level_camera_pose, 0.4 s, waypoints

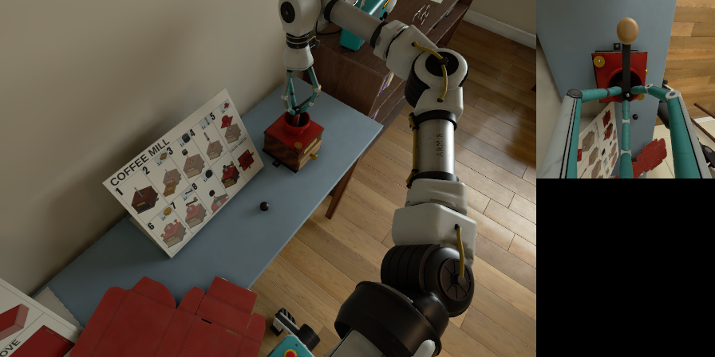R 108 719 700, 8 98 -17, 33 -18 -93, 20, tips 0 -15 198, 14 10 199, -14 9 199. Base. Camera 919, 2 85 53, 100 -3 0
R527680425508598483533482407020t500500500i500500500m500500500 B500500500

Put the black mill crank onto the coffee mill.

R527680424508598484533482407035t500528489i459477477m540476478
